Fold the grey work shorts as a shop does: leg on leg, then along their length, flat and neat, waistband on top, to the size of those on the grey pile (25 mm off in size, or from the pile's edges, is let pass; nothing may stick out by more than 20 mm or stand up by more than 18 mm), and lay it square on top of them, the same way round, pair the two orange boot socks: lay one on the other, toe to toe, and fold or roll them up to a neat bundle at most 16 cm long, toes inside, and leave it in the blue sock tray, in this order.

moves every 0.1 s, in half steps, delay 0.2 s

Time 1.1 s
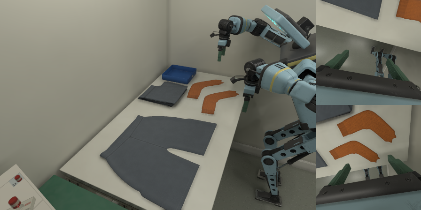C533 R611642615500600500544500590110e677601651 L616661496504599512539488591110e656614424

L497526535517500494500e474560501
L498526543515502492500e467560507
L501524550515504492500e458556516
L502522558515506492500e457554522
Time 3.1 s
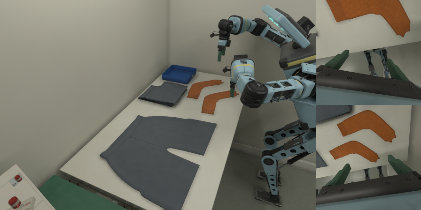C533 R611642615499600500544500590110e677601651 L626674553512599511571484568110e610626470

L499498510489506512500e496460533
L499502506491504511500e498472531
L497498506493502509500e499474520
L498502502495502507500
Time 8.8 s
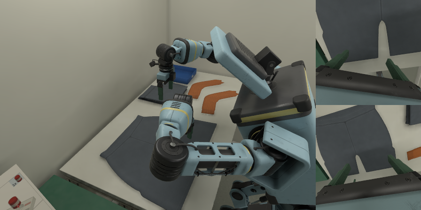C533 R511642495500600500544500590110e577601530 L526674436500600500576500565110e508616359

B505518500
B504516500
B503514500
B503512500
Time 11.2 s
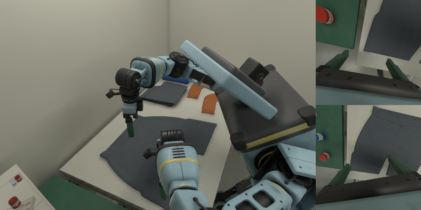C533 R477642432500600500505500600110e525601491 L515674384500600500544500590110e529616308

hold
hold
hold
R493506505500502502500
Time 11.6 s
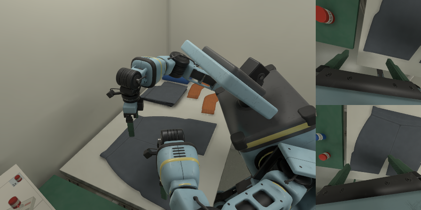C533 R478642432499600500505500600110e525601492 L515674384500600500544500590110e529616308

R480514513501504504491 L500500500500500500493
R464528521501508504500 L500502502
R451538529503512506485 L501504504500500500491
R446546534503514510500 L503508504
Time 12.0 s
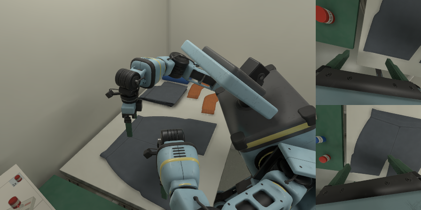C533 R474645435497600501508500600101e524603492 L515674384500600500544500590103e529616308

R446548532501514510493 L502508502500500500494
R450552531501516510500 L502510502
R451554529503514510493 L503514504500500500495
R453554528503514510500 L503516504
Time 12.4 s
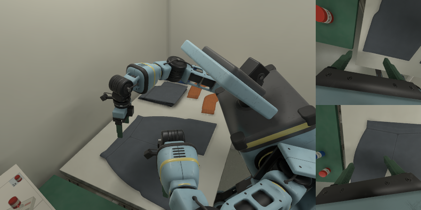C533 R462655442491600503519499598088e522608493 L515676385500600500544500590092e528617308

R457556526503514510493 L503516504500500500494
R459558526502516512500 L503520504
R461558523502514512493 L503522504500498500495
R464558521503514510500 L503522504
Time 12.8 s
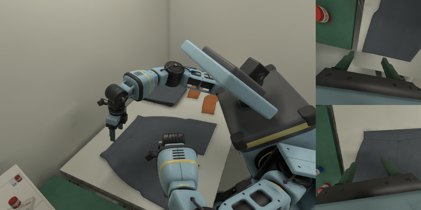C533 R452668447485599506530499595074e520615493 L516680386500600500544500590081e527619309

R468560518503514510493 L503524504500500500494
R470560518501514510500 L503526504
R472562518501512508496 L503528506500500500491
R474566516501508506500 L503538506
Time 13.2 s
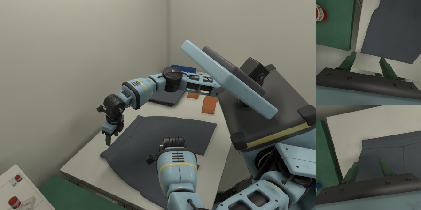C533 R445680452478597510540500592060e519622492 L516685387500600500543500590069e526621310

R476566513500504502496 L503550504500500502492e494520503
R481566511 L502560502e494522503
R485564508 L503562504
R489550506 L503550504
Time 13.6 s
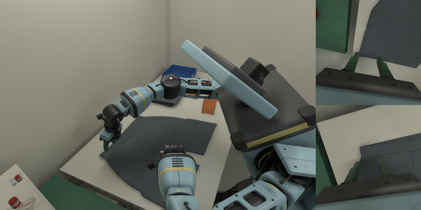C533 R440695455477597511543500590051e518631489 L517695387500600500543500590052e524626311

R492532503 L502532502
R498514502 L502514500
L502504500500500500497
hold
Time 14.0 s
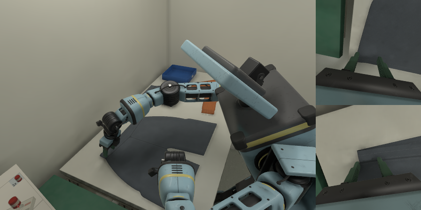C533 R438703456477597511543500590051e517636486 L518703388500600500543500590052e523630312

hold
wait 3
R500504500 L498504500
R500512500 L498512502
R500520500500498502500 L500520502
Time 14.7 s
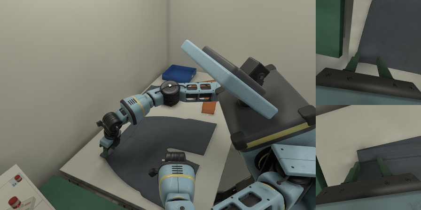C533 R438703456477597511543500590051e517636486 L518703388500600500543500590049e523630312

R500520500 L500520502
R502518502 L500516502
R500512500 L500510500
R498508500 L500508500
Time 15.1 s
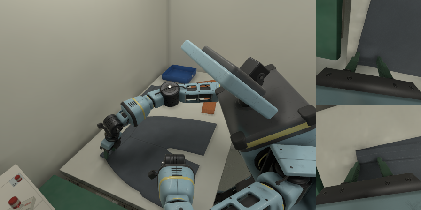C533 R439707456476596511542500591051e518638487 L518707389500600500543500590049e523633313

R498506500500500500497 L500506500
L500506500
R500506500 L500506500
R498508500 L500506500
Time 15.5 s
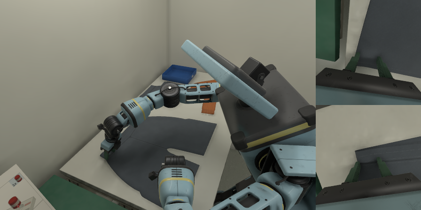C533 R438707456476596511543500590049e517638486 L518709388500600500543500590049e523634313

L498506500
R500506500 L498506500
L498506500
hold
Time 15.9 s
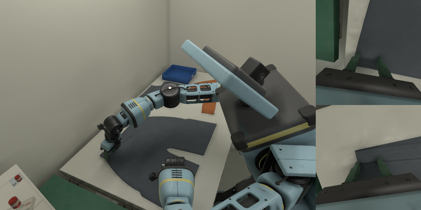C533 R438707456476596511543500590049e518639486 L518710388500600500543500590049e523634313

R500508500 L500506500
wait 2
R500508500500500498495 L500506500500500498494
R500508502 L500506502
R501508504500500500490 L501504504500500500490
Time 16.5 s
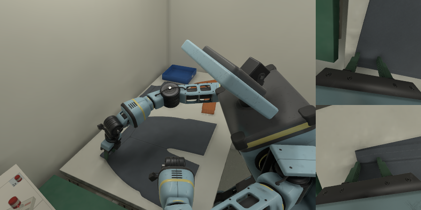C533 R438707456476596511543500590047e517639486 L518710389500600501543499590049e523635313

R501508506 L501506504
R503508506500500500495 L501506504498500500492
R503508508 L503506504
R501508508500500500494 L503506504498500500495
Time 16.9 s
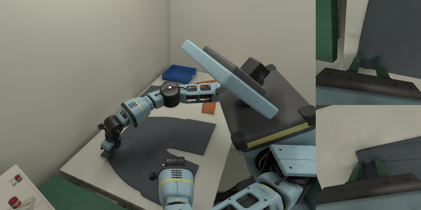C533 R439707457476596511543500590033e518638487 L518710390500600501543499590032e522635314

R501508508 L503506504
R501508506500500500494 L503504504500500500494
R503508508 L503506504
R503508508500500498494 L503506504500500498495
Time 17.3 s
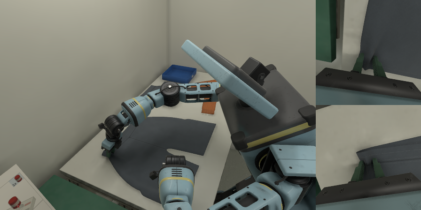C533 R439707458476596511543500590021e518638489 L519710391500600501543500590021e522635315

R501508508 L503506504
R501508508500500500494 L503506504498500500493
R503508508 L503506506
R501508508502500500497 L503506506500500500494
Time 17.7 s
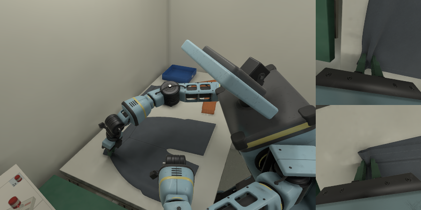C533 R440707459476597511542500591011e518638490 L519710391500600501543500590012e521635316

R501508508 L503506504500500498494
R501508508 L503506504
R503508510 L503506504
L503506504
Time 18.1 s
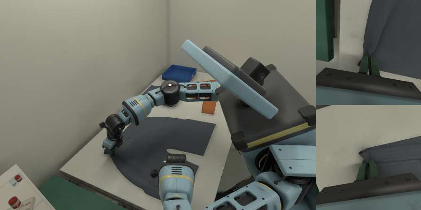C533 R440707459476596511542500591008e518637491 L519710393500600500543500590006e521635317

L502506502500500500490
hold
hold
hold
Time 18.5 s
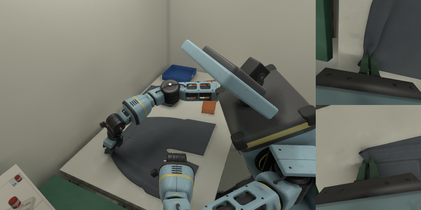C533 R440707460476596511542500591008e518637492 L520710393500600500543500590004e520635317

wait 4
L502504500
R501506506 L502502500
R501504506500502498500 L502500500500500498500
R501500504 L502496500
R501496504 L500490500
R501490506 L503484504
R503484510 L505478509
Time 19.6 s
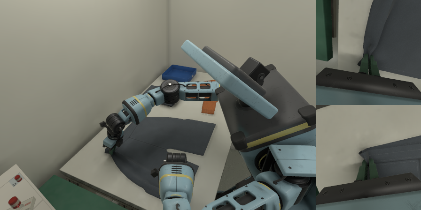C533 R441707460477597511543500590007e518637492 L520709393500600500543500590004e521635317

R506478515 L508470517
R509472521 L511462523
R511470525 L514454526
R511470525 L514454528
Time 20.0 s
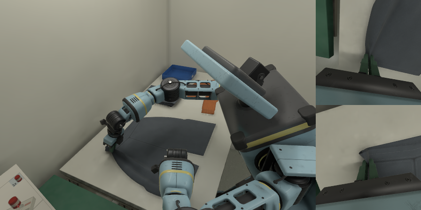C533 R442703463477597511543500590007e519633497 L521703396500600500543500590004e519632320

R509476521 L511464523
R506484513 L506476513
L503488508
hold
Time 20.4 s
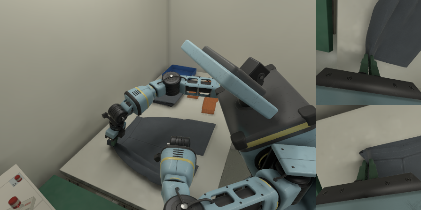C533 R444697467477597511543500590007e520630503 L524695401500600500543500590004e518628324

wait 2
R500500502
R500498502 L502498502
R501494506496500501500 L505490505
R506486513492500503500 L506478513e496482517
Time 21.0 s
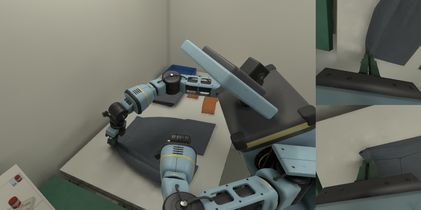C533 R444697468477597511543500590007e520630503 L524694401501600500543500590004e517627325

R511476523489500506500 L512464527e493470525
R514468530487500508500 L517454536
R515464536485500508500 L520450542
R519470538483500506500 L522452543
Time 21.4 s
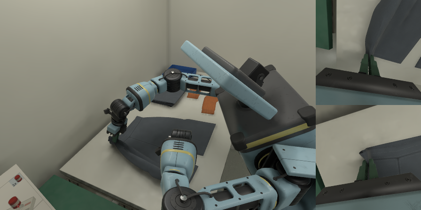C533 R446693471474596505543507590007e524627513 L526688405500600500543500590004e516622330

R517470538483500508500 L520454546
R517474540483500508500 L523460547
R520480542481500509500 L523466547
R520482544479500511500 L523468551500500502500
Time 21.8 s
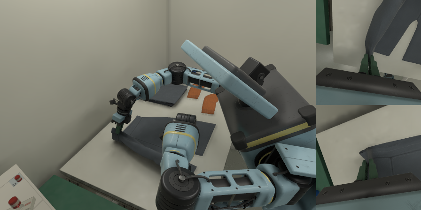C533 R450686479468595494542520588007e531626527 L530678415501600500543500590004e515616340

R520486544475500511500 L523470553
R520486546473500512500 L525474553
R523490547473500512500 L526476555e504480560
R522492545475500511500 L526480555e509478563
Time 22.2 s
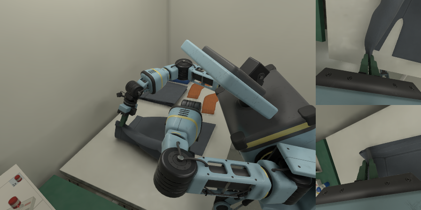C533 R454683489461589478540538584007e543629541 L535671426500600500543500590004e514612353

R523494547475500511500 L528482555e510480561
R520496544477500511500 L525486551
R514496532483500508500 L517490538
R509498519491500505500 L511496523
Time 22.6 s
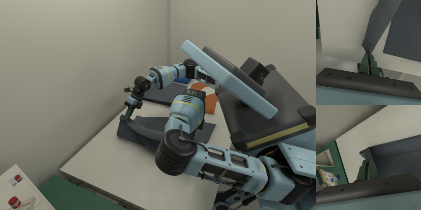C533 R459681499454580462536556575007e556633552 L541667438500600500543500590004e516608366

R503498508
R500500502498500500500
hold
hold
